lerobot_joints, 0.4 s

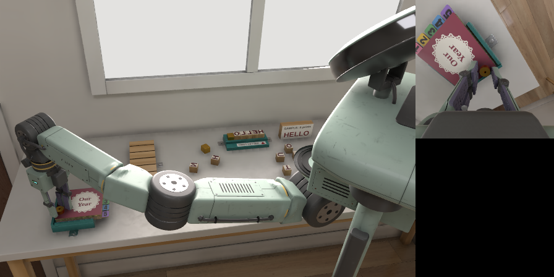R joints -56 103 91 55 79 97 -4, 805 314 62, 0 0 -100, -8 100 0, 28. Torso joints 575. Base. Camera 81 703 815, 44 -68 -58, -83 -56 2
{"j1.pos": -56.5, "j2.pos": 103.3, "j3.pos": 90.5, "j4.pos": 54.6, "j5.pos": 78.7, "j6.pos": 97.2, "j7.pos": -3.6, "grip.pos": 23, "t1.pos": 574.8, "forward.pos": 0.0, "left.pos": 0.0, "turn_left.pos": 0.0}

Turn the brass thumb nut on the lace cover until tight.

{"j1.pos": -56.6, "j2.pos": 103.5, "j3.pos": 91.1, "j4.pos": 54.9, "j5.pos": 78.2, "j6.pos": 96.7, "j7.pos": -56.5, "grip.pos": 23, "t1.pos": 575.1, "forward.pos": -0.2, "left.pos": -0.2, "turn_left.pos": 0.0}
